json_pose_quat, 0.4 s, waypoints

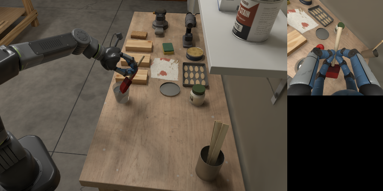R 582 -21 239, 70 -37 -62, -60 -77 -21, 4, tips 0 -10 143, 11 4 144, 1 11 144, -11 -4 144. Camera 150 -642 821, 44 56 -70, 78 -62 -1
{"arm": {"position": [0.582, -0.021, 0.239], "rotation": [0.046, 0.835, -0.333, 0.436], "gripper": 0.004, "thumb": [0.000, -0.010, 0.143], "index": [0.011, 0.004, 0.144], "middle": [0.001, 0.011, 0.144], "ring": [-0.011, -0.004, 0.144]}}

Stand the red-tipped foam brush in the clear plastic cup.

{"arm": {"position": [0.568, 0.047, 0.244], "rotation": [0.047, 0.681, -0.434, 0.588], "gripper": 0.000, "thumb": [0.000, 0.005, 0.134], "index": [-0.014, 0.000, 0.126], "middle": [0.000, -0.014, 0.127], "ring": [0.013, 0.000, 0.127]}}
